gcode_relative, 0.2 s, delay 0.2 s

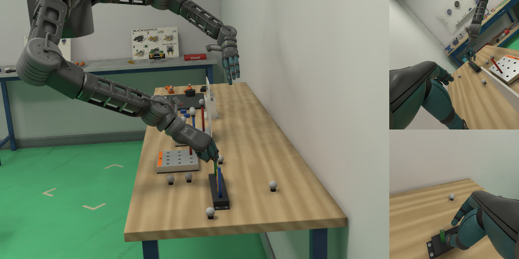R 464 -404 88, 33 38 -86, 74 -67 -1, 10, tips 15 29 124, 15 65 125, 6 43 74, -10 40 66. L 582 61 243, 7 -35 -93, 7 94 -34, 96, tips 15 12 123, 21 -106 124, 4 -106 125, -13 -107 122. Camera 398 -1871 585, 2 96 -27, 100 -3 -6

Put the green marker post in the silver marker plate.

T1 G91 G1 X5.1 Y6.3 Z-14.3 A0.0 B0.0 C0.0 S10.1
